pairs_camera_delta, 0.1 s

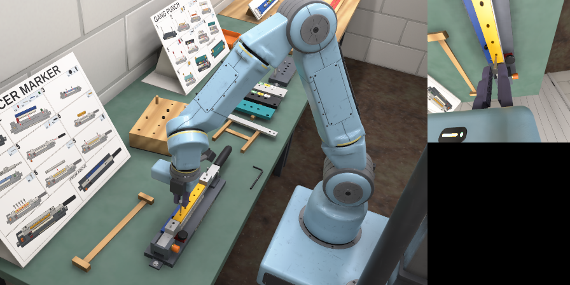R -72 138 1025, -9 78 62, 91 31 -27, 10. Base. Camera 1717, 9 -78 -62

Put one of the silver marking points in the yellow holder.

position x=-2 y=+9 z=+7 rotation rx=-0.4 ry=+0.1 rz=-0.1 grip=-10 | base forward=+0 left=+0 turn_left=+0.0
